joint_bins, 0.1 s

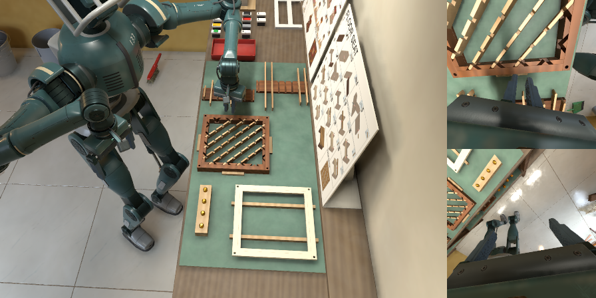R joints 128 66 -98 113 -64 108 -130, 360 -298 1188, 0 0 -100, 0 -100 0, 110. L joints 76 60 -90 120 -102 83 -17, 378 239 915, 0 1 -100, -98 -21 0, 18. Torso joints 431. Base. Camera 972 -673 2057, -35 51 -79, 84 55 -2

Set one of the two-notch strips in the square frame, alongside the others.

128 128 128 128 128 128 128 255 124 145 128 140 126 125 134 42 128 128 128 128
